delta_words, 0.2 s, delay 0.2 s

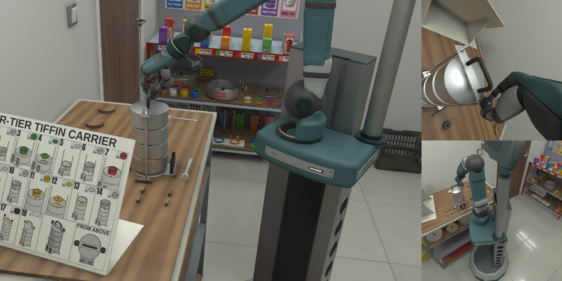R -143 472 1270, -8 94 35, -97 1 -23, 13, tips 15 28 125, 15 67 126, 6 44 74. Base. Camera 1620, 3 45 90, 100 -6 0

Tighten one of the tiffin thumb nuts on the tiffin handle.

R left 1 away 1 tipnear 8 cw 10 tipright 1 close 13t502517495i503482494m500500497 B500500500
